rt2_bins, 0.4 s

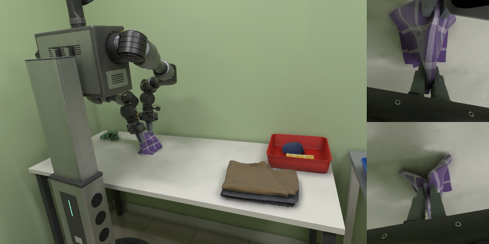R 463 20 118, -8 1 -100, 0 -100 -1, 10. L 374 19 87, 24 -12 -96, -13 -99 9, 11. Base. Camera -743 -928 636, 83 48 -30, 48 -87 -8

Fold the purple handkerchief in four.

0 129 127 142 127 115 128 242 134 127 126 124 101 133 242 128 128 128
